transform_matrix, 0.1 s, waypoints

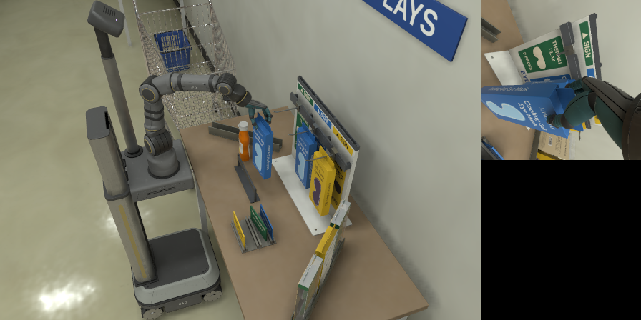R 450 -228 369, 6 -45 -89, 99 12 0, 28, tips 13 18 105, 20 59 105, 5 59 105. Base. Camera 23 -1406 1344, 20 71 -68, 95 -30 -3
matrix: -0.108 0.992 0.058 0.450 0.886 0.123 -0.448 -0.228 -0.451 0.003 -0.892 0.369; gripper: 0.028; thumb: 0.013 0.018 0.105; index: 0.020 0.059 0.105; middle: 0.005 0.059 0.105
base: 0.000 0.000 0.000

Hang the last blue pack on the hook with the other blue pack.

matrix: -0.105 0.993 0.059 0.473 0.883 0.120 -0.453 -0.254 -0.457 0.004 -0.890 0.352; gripper: 0.014; thumb: 0.014 0.030 0.102; index: 0.019 0.051 0.103; middle: 0.005 0.053 0.103
